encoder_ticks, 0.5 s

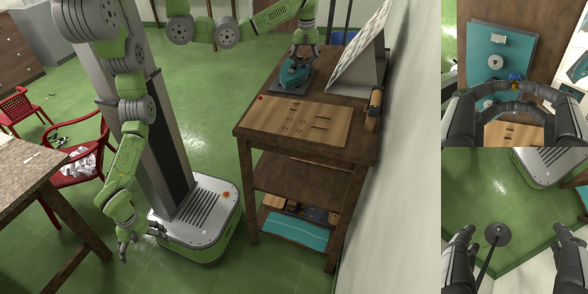R joints 68 -34 37 79 149 99 29, 175 -430 689, 0 0 -100, 60 80 0, 126, tips 18 -74 147, 18 74 147, -18 74 147, -18 -74 147. L joints 28 -11 75 48 121 145 -75, 459 405 941, 0 3 -100, 98 18 0, 8, tips 18 12 130, 18 -13 130, -18 -5 130, -18 5 130. Torso joints 735. Base. Camera 692 -651 1483, -42 61 -67, 88 45 -14
2819,1666,2466,2952,3749,3179,2376,126,18,-74,147,18,74,147,-18,74,147,-18,-74,147,2367,1920,2898,2595,3427,3692,1191,8,18,12,130,18,-13,130,-18,-5,130,-18,5,130,735,0,0,2048

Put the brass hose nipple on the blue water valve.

2821,1665,2467,2953,3749,3180,2374,126,18,-74,147,18,74,147,-18,74,147,-18,-74,147,2370,1916,2919,2582,3417,3713,1173,0,19,-6,118,18,14,111,-18,20,110,-18,-21,109,735,0,0,2048
